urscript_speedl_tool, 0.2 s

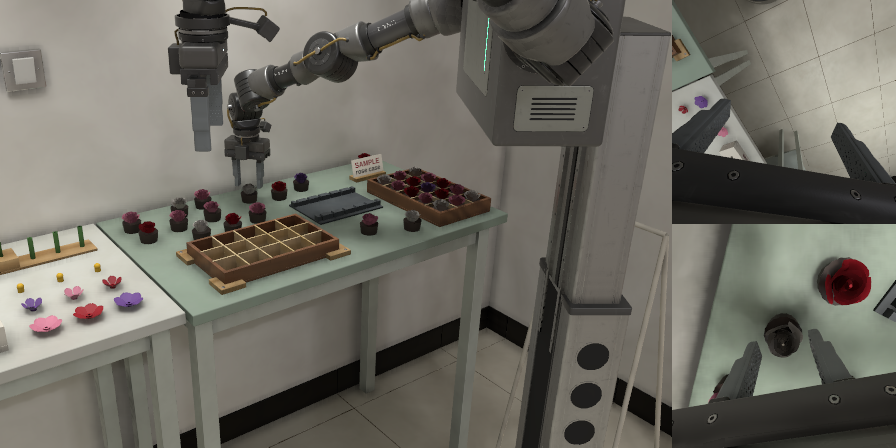R -226 684 1823, 0 100 0, 96 0 -28, 52. L -171 285 966, 0 100 0, 2 0 -100, 110. Base. Camera 738, 0 40 92, 100 -1 0

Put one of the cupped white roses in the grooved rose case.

speedl(in_tool([-0.002, 0.005, 0.009, -0.01, -0.02, 0.00]), a=5) # right
rq_move(142) # right
speedl(in_tool([0.000, 0.000, 0.000, 0.00, 0.00, 0.00]), a=5) # left
rq_move(0) # left
set_base([0.000, 0.000, 0.00])
